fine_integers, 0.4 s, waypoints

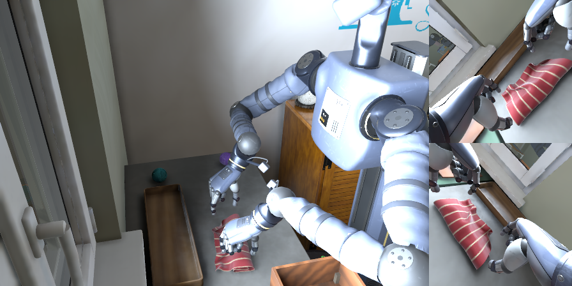R 428 -37 70, -2 2 -100, 95 31 -1, 43, tips 15 7 124, 15 87 126, 6 43 74, -10 40 66, -21 39 59. L 437 149 71, -2 -1 -100, -93 36 1, 43, tips 15 -7 124, 15 -86 125, 6 -44 74, -10 -40 66, -21 -39 59. Base. Camera 662 846 842, -19 -84 -50, -97 23 -1
42836,-3663,7002,-18263,-25276,-56,4312,1489,679,12446,1494,8652,12553,618,4330,7389,-995,4033,6593,-2113,3911,5946,43673,14867,7051,17662,-25685,-15,4296,1496,-691,12422,1505,-8622,12515,626,-4353,7417,-973,-4043,6585,-2092,-3924,5947,0,0,0

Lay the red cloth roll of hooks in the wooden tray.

42408,-3815,6948,-19673,-24526,-15,4358,1547,621,12412,1501,8660,12538,619,4331,7400,-1002,4051,6610,-2086,3914,5940,43301,14989,7021,19047,-24928,3,4339,1483,-614,12438,1499,-8706,12504,626,-4378,7452,-983,-4070,6596,-2150,-3932,5901,4,-3,3
